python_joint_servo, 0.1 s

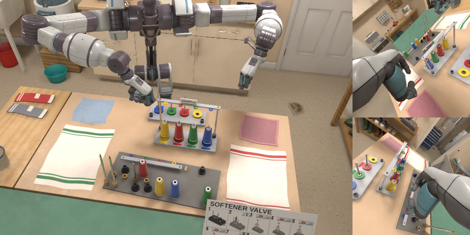R joints 126 50 -112 121 95 -49 5, 565 -88 298, 1 -13 -99, 44 89 -11, 14, tips 24 34 133, 26 82 135, 9 55 93. L joints 99 92 -78 116 105 -63 -17, 524 454 335, 0 0 -100, -77 64 0, 15, tips 24 -33 134, 26 -82 136, 8 -55 93. Torso joints 549. Base. Camera 1786 -71 1372, -71 9 -69, 12 99 1
right.servo_j([2.192, 0.878, -1.960, 2.116, 1.665, -0.860, 0.081])
right.gripper.move(0.014)
right.move_thumb(0.024, 0.034, 0.133)
right.move_index(0.026, 0.082, 0.135)
right.move_middle(0.009, 0.055, 0.093)
left.servo_j([1.726, 1.611, -1.361, 2.030, 1.827, -1.100, -0.301])
left.gripper.move(0.015)
left.move_thumb(0.024, -0.033, 0.134)
left.move_index(0.026, -0.082, 0.136)
left.move_middle(0.008, -0.055, 0.093)
torso.move(0.549)
base.move(0.000, 0.000, 0.000)

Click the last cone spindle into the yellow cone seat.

right.servo_j([2.167, 0.861, -1.985, 2.019, 1.626, -0.842, 0.105])
right.gripper.move(0.015)
left.servo_j([1.727, 1.611, -1.360, 2.028, 1.829, -1.101, -0.302])
left.move_thumb(0.024, -0.033, 0.133)
left.move_index(0.025, -0.082, 0.135)
